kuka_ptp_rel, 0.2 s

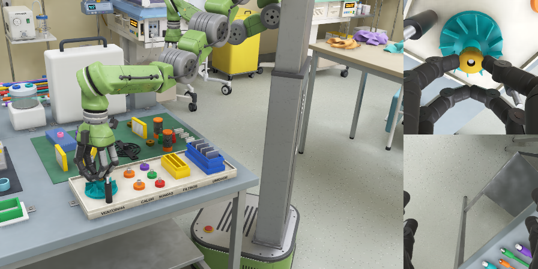R joints 0 -29 78 66 116 153 27, 443 -194 117, 0 0 -100, 1 100 0, 126, tips 18 -74 147, 18 74 147, -18 74 147, -18 -74 147. L joints 71 42 5 54 139 117 63, 270 765 72, 1 12 -99, -99 11 0, 19, tips 18 18 146, 18 -18 146, -18 -5 141, -18 5 141. Torso joints 703. Base. Camera -283 1585 650, 28 -86 -43, -95 -32 3

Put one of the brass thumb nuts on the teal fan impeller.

L: PTP_REL {A1 0.69, A2 -0.35, A3 1.33, A4 -1.37, A5 3.44, A6 -0.22, A7 -24.01}
L: GRIP(4.6)
